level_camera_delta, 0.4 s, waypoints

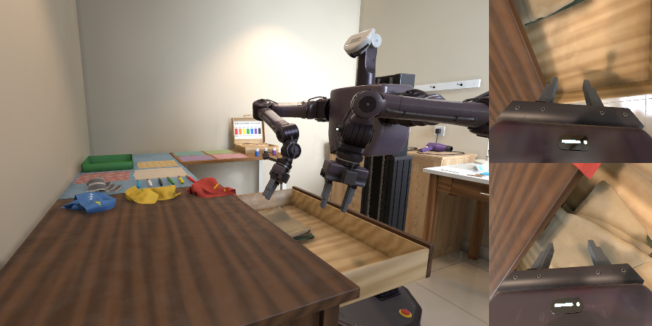R 91 315 1057, -48 82 -30, 21 44 87, 67. L 250 247 730, -21 98 6, 98 21 4, 49. Base. Camera 451, 0 17 99, 100 0 0

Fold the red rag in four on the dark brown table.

R488487526477523497495 B500500500
